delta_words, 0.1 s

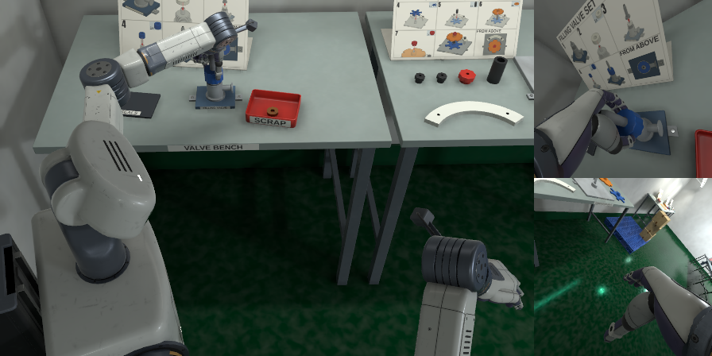R 349 809 456, 0 100 0, 93 0 37, 96, tips 15 -12 123, 21 106 124, 4 106 125, -13 107 122, -28 104 102. L -157 937 1285, 0 100 0, 49 0 -87, 46, tips 15 -16 124, 24 -78 125, 6 -77 125, -10 -40 59, -21 -40 54. Base. Camera 1046, 0 74 67, 100 0 0

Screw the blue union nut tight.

R right 0 tipaway 0 L up 1 cw 20 close 15t503471493i498515497m500513497r500499498l500499498 B500500500
